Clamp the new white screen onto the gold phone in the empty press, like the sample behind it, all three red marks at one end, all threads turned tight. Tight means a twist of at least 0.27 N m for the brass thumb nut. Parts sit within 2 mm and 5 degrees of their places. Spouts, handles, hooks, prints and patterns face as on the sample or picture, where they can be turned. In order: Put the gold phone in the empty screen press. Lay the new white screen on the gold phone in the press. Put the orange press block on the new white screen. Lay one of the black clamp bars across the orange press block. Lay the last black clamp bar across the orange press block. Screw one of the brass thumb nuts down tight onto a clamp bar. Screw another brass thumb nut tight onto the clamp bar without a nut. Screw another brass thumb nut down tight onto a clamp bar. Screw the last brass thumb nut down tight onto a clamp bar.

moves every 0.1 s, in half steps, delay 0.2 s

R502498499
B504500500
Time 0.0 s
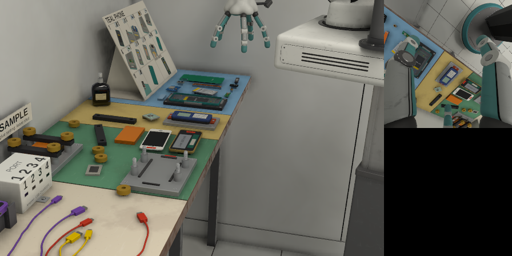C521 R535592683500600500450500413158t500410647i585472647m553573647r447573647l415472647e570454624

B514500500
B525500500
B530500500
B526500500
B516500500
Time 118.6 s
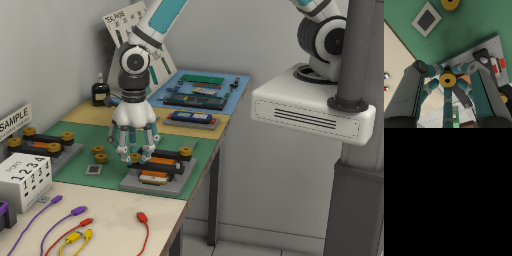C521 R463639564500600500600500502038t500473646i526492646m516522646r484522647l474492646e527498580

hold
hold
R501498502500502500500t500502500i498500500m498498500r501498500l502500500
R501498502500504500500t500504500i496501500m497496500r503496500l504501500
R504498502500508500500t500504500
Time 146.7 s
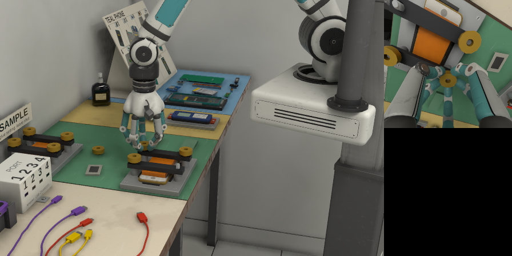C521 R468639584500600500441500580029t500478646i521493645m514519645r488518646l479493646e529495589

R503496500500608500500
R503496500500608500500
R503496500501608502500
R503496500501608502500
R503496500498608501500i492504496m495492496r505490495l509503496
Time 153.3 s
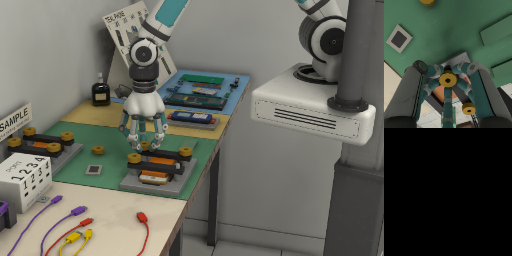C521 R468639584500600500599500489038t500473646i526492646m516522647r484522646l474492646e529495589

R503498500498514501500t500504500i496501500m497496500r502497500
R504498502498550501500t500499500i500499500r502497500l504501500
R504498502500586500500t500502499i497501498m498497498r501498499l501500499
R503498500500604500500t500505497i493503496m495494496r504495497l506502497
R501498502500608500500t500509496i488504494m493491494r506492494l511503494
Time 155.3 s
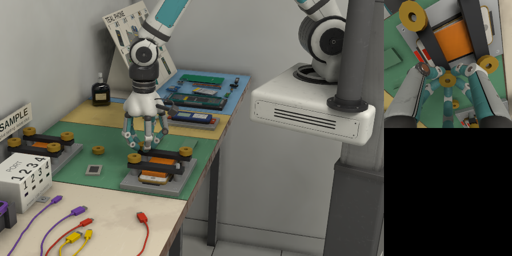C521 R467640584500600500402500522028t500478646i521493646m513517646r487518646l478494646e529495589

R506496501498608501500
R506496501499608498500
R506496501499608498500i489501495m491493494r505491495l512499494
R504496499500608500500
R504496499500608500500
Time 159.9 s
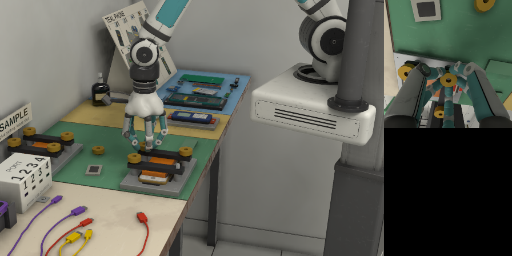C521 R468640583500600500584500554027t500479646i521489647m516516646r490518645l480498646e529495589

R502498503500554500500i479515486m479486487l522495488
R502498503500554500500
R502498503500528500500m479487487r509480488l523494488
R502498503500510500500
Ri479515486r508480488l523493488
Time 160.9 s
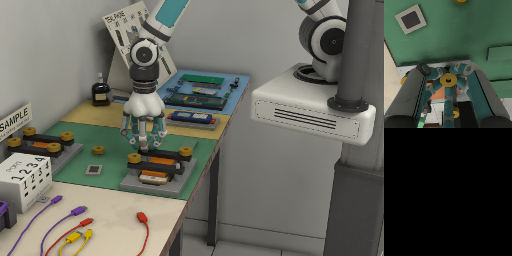C521 R468640583500600500595500530027t500478647i521490647m516516646r489518646l479498646e529495589

R503498500500490500500t500500499i501500499m501501499r500500499l500499499
R503496500500488500500t500499499i501500499r500501499l500499499
R501482502500488500500t500495499i505499499m503504500r497504499l495497499
R501460502500490500500t500490500i509499500m504508501r493508500l491494500
R490452507500470500500i508500501m503508501l491494501
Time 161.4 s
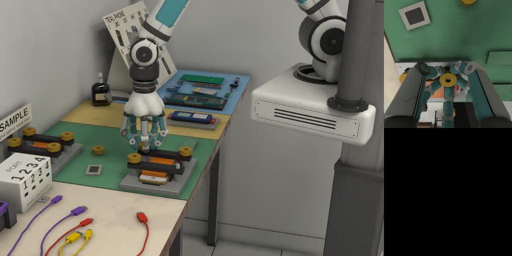C521 R468639584500600500592500539032t500476646i523489646m517518646r488520646l477497646e530495589

R476460515500434500500r495505501l494495501
R464476522500410500500i502501500m500503500l498497500
R462490523500400500500i501501500
R462498523500398500500l500499500
R462498523500398500500m500501500
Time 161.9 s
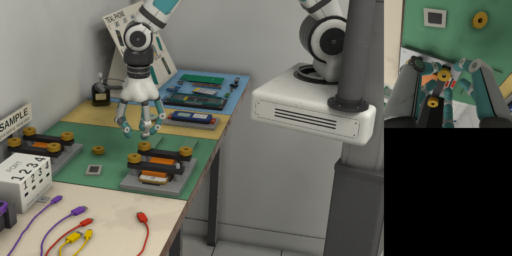C521 R462630587500600500560500580050t500466646i531489647m520526647r481527646l468490646e531494591

R461498524500398500500
R461498524500396500500
R462498523500396500500
R461498521500398500500
R461498521501398502500
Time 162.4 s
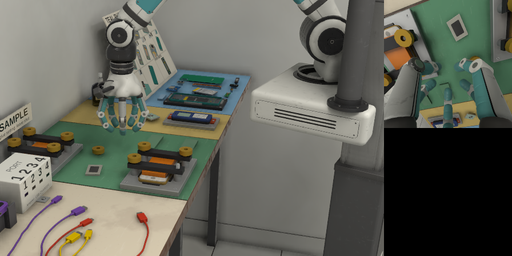C521 R451630593500600500470500595051t500466646i531490647m520527647r481527646l468490646e525498593

R462498523501398502500
R462498523500398500500
R462504523500398500500
R464512522498402501500
R473534517498426501500
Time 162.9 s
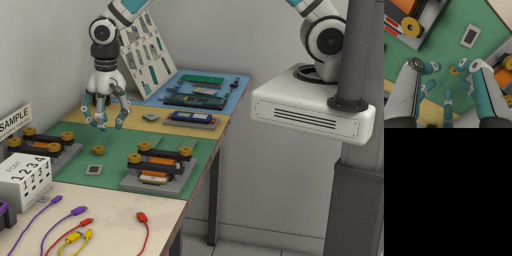C521 R440630599500600500405500532051t500466646i531490647m520527647r481527646l468490646e518504596

R484556509500454500500
R494560505501478502500
R501550502
R503526500
R503506500
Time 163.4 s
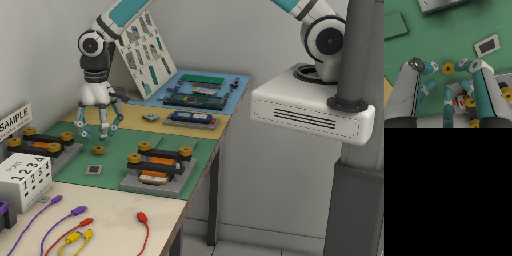C521 R434642602500600500401500483051t500466646i531490647m520527647r481527646l468490646e511513597

R503498500500500500500
hold
R503500500
R503512500
R503526500
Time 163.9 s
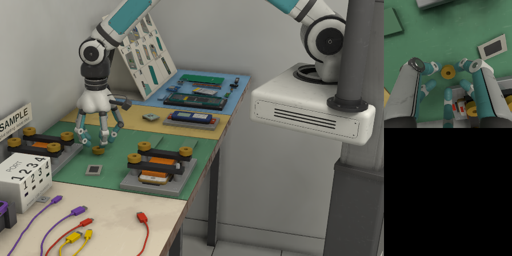C521 R434645602500600500401500483051t500466646i531490647m520527647r481527646l468490646e510514597

R503532500
R503526500
R503514500
hold
R503498500
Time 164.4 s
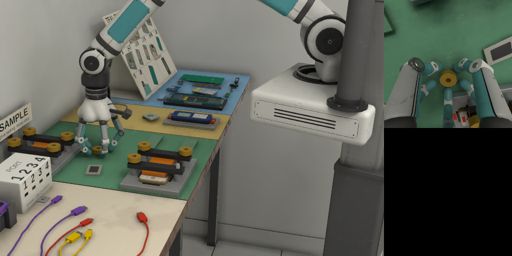C521 R434652602500600500401500483051t500466646i531490647m520527647r481527646l468490646e508518598

hold
Rt500501500i498501500m499499500r500499500l501501500
Rt500505500i495502500m497496500r502496500l505502500
Rt500508500i492503500m495493500r504494500l508503500
Rt500510500i490503500m493491500r506492500l510503500
Ri495502500m497496500r506492500l505501500
Ri495502500m497496500r503496500l505501500
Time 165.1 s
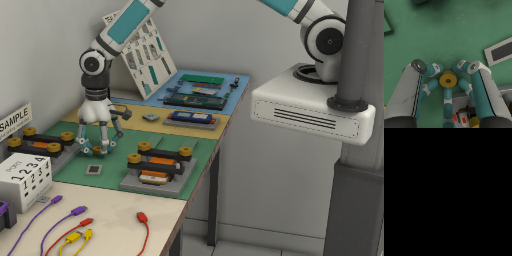C521 R434652602500600500401500483037t500474646i525492647m516521647r484522646l474492647e508518598

Rt500500499i498500499m499498499r500499500l501500499
Rt500503498i494502497m496494497r502497497l506502497
Rt500506497i490503495m493491495r505493495l510504495
Ri492503496m494493496r505494496l508503496
Rt500505498
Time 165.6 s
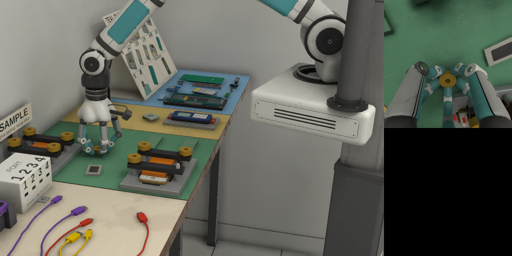C521 R434652602500600500401500483029t500477646i521493646m514518646r487518646l478492646e508518598

Ri493502497
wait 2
R503474500
R503450500
R503430500
R504424499500498500500
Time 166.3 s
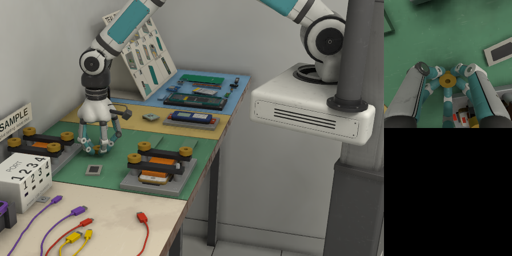C521 R434649602500600500401500483029t500477646i521493646m513518646r487518645l478493646e510515597

R511424494500486500500t500506498i491503496m494492496r505493497l509504496
R522432486500468500500t500507497i490503495m493491495r506492496l510504495
R540454470500438500500i489503495m493490494l511504495
R558478457500412500500r506492495
R566492451500398500500
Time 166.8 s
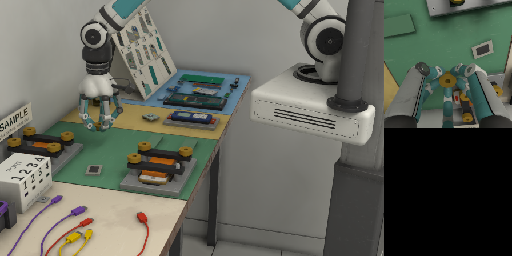C521 R437631600499600500406499467029t500478646i520494646m513518646r487518646l478493646e519504595

R568496450500396500500m492491494
R568498450502396499500
R569498452502396499500
R569498452499394498500
R569498452499394498500
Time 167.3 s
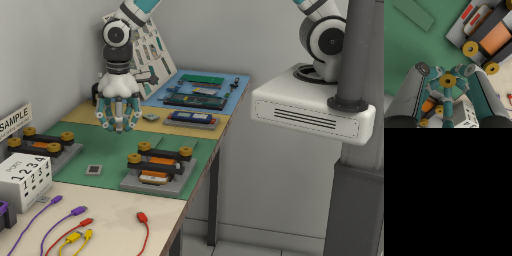C521 R454630586500600501471500404028t500478646i520494646m513518646r487518646l478492646e529495590

R568498450500396500500
R568498450500396500500
R568496450500396500500
R566496451499396498500
R566498451499396498500
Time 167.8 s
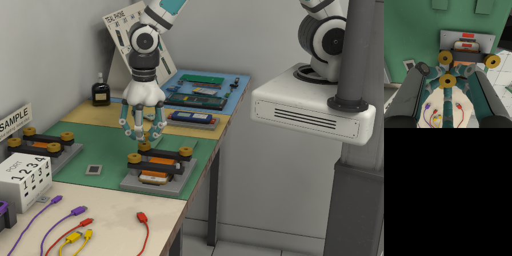C521 R472630573500600500562501422028t500478646i520494646m513518646r487518646l478492646e539489584

R567500453500396500500
R561506458500408500500
R551514465499424498500
R531526477499452498500
R516532491500478500500
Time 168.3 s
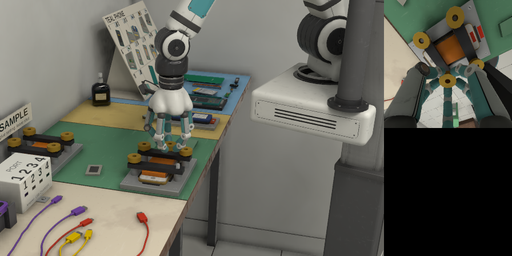C521 R488631560500600501600500501028t500478646i520494646m513518646r487518646l478492646e546486580

R504520499498492501500
hold
R501498502
hold
hold
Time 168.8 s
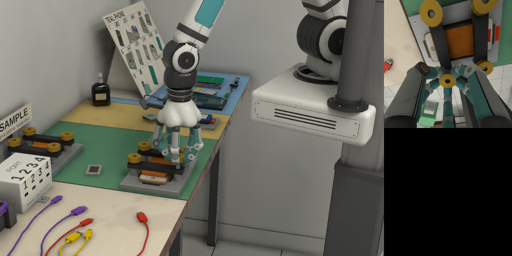C521 R491636558499600500598501518028t500478646i520494646m513518646r487518646l478492646e544488578

R500504500
R501512502
R501516502i490502495l511505495
R501514502
R501508502
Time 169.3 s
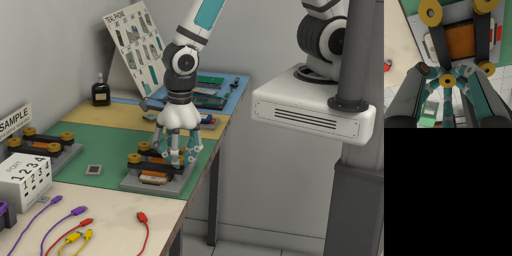C521 R491638558500600500598500518028t500478646i520494646m513518646r487518646l478492646e542489578

hold
hold
R503500500500544500500
R503500500500590500500
R503500500500608500500
R503500500500610500500
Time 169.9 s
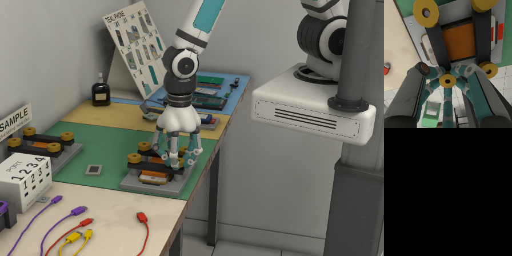C521 R491639558499600500600501496028t500478646i520493646m513518646r487518645l478493646e541489577

R503500500500610500500
R503500500500610500500
R503500500500610500500
R503500500500610500500
R503500500500610500500
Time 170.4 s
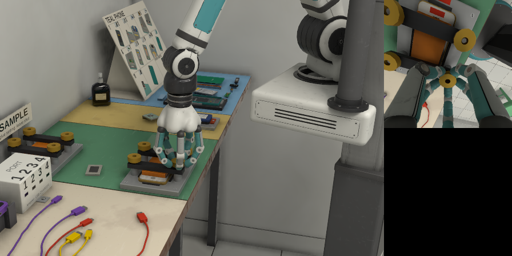C521 R491639558500600500551500414028t500478646i520493646m513518646r487518645l478493646e541489577

R503500500500610500500
R503500500498610501500
R503500500498610501500
R503500500500610500500
R503500500499608498500
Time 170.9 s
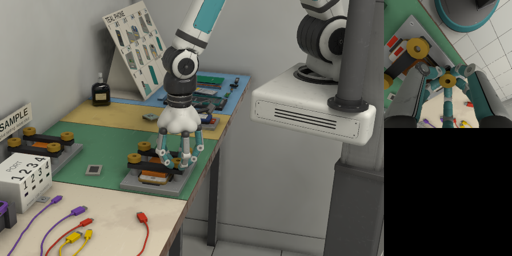C521 R491639558499600500454500411028t500478646i520493646m513518646r487518645l478493646e541489577

R503500500500608500500m491492495l511504494
R503500500500608500500
R503500500498608501500
R503500500498610501500
R503500500500610500500
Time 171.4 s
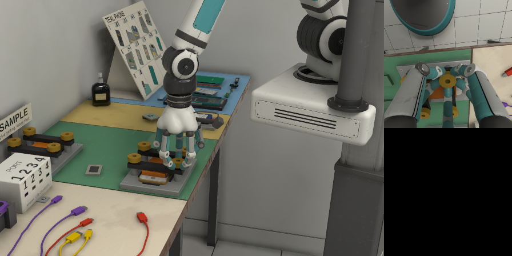C521 R491639558500600500400500490028t500478646i520494646m513518646r487518646l478493646e541489577

R501500502500608500500
R501500502500608500500
R503498500500610500500
R503500500500610500500
R503500500498608501500
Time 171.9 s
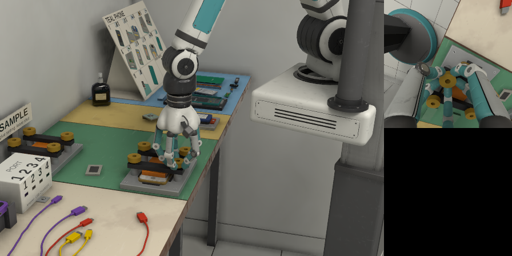C521 R491639558500600500438500579028t500478646i520494646m513518646r487518646l478493646e540490577

R504498502498608501500
R504498502500610500500
R503500500500610500500
R503498500500608500500
R504498502500608500500
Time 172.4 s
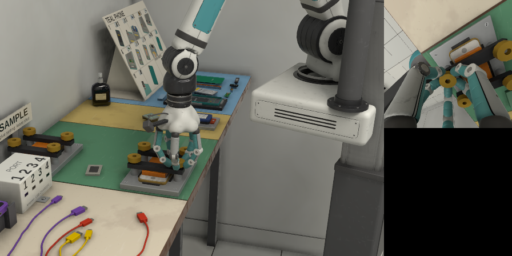C521 R491639558500600500534500594028t500478646i520494646m513518646r487518645l478493646e540490577

R503498500500582500500
R503498500500538500500
hold
hold
Rt500505498i493502497m494493496r504494497l508503497
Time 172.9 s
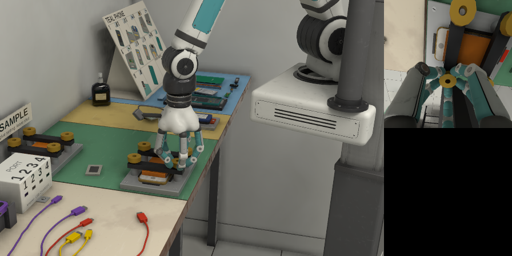C521 R491639558500600500585500553028t500478646i520493646m513518646r487518645l478493646e540490577

R503498500500496500500t500501499i498501499m498498499r501498499l502501499
R504498499500492500500t500499500i501500500m500501500r500501500l499500500
R503500500498484501500m500501500r500501500
R503500500498450501500t500499500i500499500m500501500r500501500l499500500
R503498500500414500500t500499500i500499500m500501500r499501500l499500500
